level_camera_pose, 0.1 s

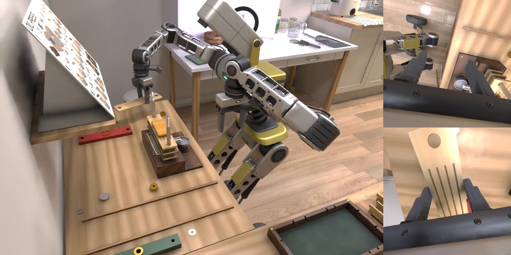R -219 630 1174, 0 100 0, 63 0 -78, 55. L 143 517 778, 0 100 0, -93 0 -37, 67. Base. Camera 1539, 1 56 83, 100 -2 0
R445657544500600500563500422055 L536629444500600500407500463067 B500500500

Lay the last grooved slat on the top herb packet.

R446653540500600500568500427046
